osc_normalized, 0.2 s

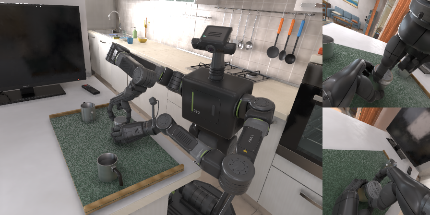R 432 -206 105, 0 1 -100, 41 -91 -1, 51, tips 14 10 124, 24 76 125, 7 77 125, -10 43 56, -22 42 51. L 429 -204 57, -14 -87 -47, -99 15 0, 52, tips 14 -12 124, 21 -79 126, 4 -81 125, -12 -79 122, -27 -87 110. Base. Camera 895 447 561, -66 -60 -45, -69 72 6

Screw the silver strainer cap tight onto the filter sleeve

[-0.006, -0.002, -0.002, -0.011, 0.004, -0.606, 0.24, 0.000, 0.000, 0.000, 0.000, 0.000, 0.000, 0.000, 0.000, 0.000, 0.000, 0.000, 0.000, 0.000, 0.000, 0.000, 0.000, 0.002, 0.001, 0.000, 0.000, 0.000, 0.22, 0.000, 0.000, 0.000, 0.000, 0.000, 0.000, 0.000, 0.000, 0.000, 0.000, 0.000, 0.000, 0.000, 0.000, 0.000, 0.000, 0.000, 0.000]
